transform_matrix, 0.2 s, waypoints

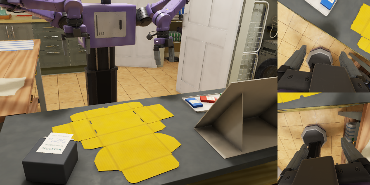R 371 -256 234, 1 0 -100, 0 -100 0, 94. L 472 177 172, 21 5 -98, 26 -96 1, 94. Base. Camera 1452 -456 521, -81 40 -42, 43 90 3
right matrix: 1.000 0.002 0.010 0.371 0.002 -1.000 -0.003 -0.256 0.010 0.003 -1.000 0.234; gripper: 0.094
left matrix: 0.941 0.263 0.212 0.472 0.258 -0.965 0.053 0.177 0.218 0.005 -0.976 0.172; gripper: 0.094
base: 0.000 0.000 0.000

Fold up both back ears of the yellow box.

right matrix: 1.000 0.001 0.002 0.378 0.001 -1.000 -0.001 -0.258 0.002 0.001 -1.000 0.230
left matrix: 0.943 0.264 0.203 0.479 0.258 -0.965 0.054 0.174 0.210 0.001 -0.978 0.169
base: 0.042 -0.001 -0.069
